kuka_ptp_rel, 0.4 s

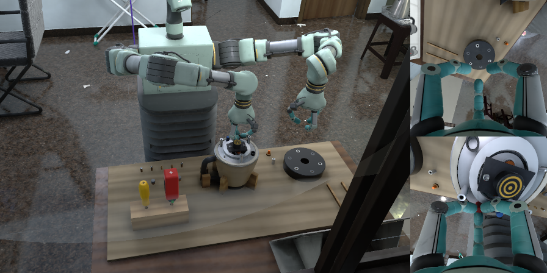R joints 113 -20 -103 87 -91 85 0, 331 205 178, 0 0 -100, -24 -97 0, 8, tips 0 -12 132, 11 6 132, -10 5 133. L joints 132 70 -116 108 -115 123 -129, 401 417 270, 0 0 -100, -53 -85 0, 30, tips 0 24 133, 20 -12 133, -20 -11 133. Torso joints 302. Base. Camera 1312 -104 1046, -75 14 -65, 16 99 3

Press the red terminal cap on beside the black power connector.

R: PTP_REL {A1 2.03, A2 0.99, A3 1.54, A4 0.28, A5 1.15, A6 1.64, A7 -1.25}
R: GRIP(17.4)
R: SET_thumb({thumb_x 0.0, thumb_y -6.1, thumb_z -0.8})
R: SET_index({index_x 3.9, index_y 3.0, index_z 0.2})
R: SET_middle({middle_x -4.0, middle_y 2.9, middle_z 0.3})
L: PTP_REL {A1 -7.01, A2 6.95, A3 1.82, A4 14.51, A5 -1.77, A6 -6.35, A7 25.07}
L: GRIP(36.0)
